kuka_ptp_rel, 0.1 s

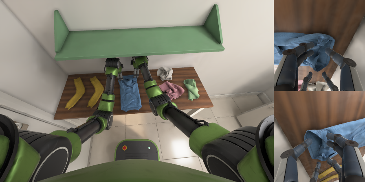R joints -21 39 71 -4 -80 -161, 674 14 864, -18 9 -98, -98 -6 17, 37, tips 0 -28 146, 12 27 147, -12 27 147. L joints -8 23 95 -5 -78 -164, 656 133 859, 2 -10 -99, 99 12 1, 28, tips 0 23 145, 12 -22 146, -12 -22 147. Torso joints 540. Base. Camera 104 1 1531, 52 0 -85, 0 -100 0

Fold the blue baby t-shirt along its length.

R: PTP_REL {A1 0.14, A2 1.37, A3 -2.85, A4 0.25, A5 -0.13, A6 -0.33}
R: GRIP(37.3)
L: PTP_REL {A1 -0.16, A2 0.00, A3 -0.54, A4 -0.41, A5 0.25, A6 0.00}
